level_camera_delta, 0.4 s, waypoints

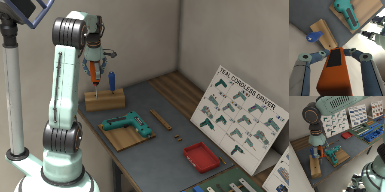R -220 1032 1565, -1 100 1, -72 0 -70, 42, tips 0 -30 146, 26 12 146, -23 17 144. Base. Camera 1263, 0 59 80, 100 0 0

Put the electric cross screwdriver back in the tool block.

R473494551501469500485t500528486i468479479m530479479 B500500500
